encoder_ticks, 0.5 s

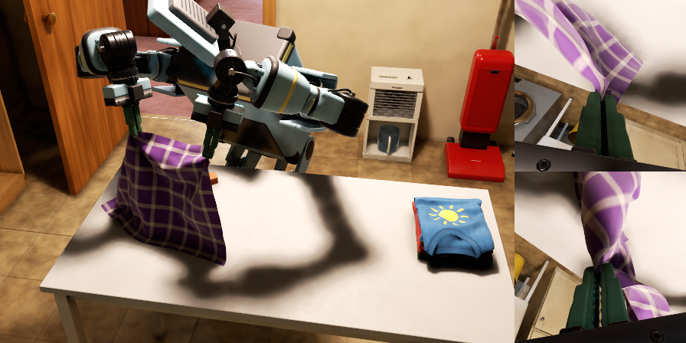R joints 145 12 -73 73 101 -98 -14, 560 -1 1105, 19 25 -95, -97 20 -14, 4. L joints 149 43 -79 92 101 -99 74, 554 216 1102, 30 -13 -94, -32 92 -23, 2. Torso joints 302. Base. Camera 1467 884 1813, -71 -42 -56, -50 87 -1
3694,2187,1218,2876,3193,934,1894,4,3744,2532,1146,3098,3199,918,2895,2,302,0,0,2048

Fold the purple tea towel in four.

3723,2221,1231,2917,3208,900,1736,7,3782,2515,1144,3100,3237,913,3029,3,301,0,0,2048
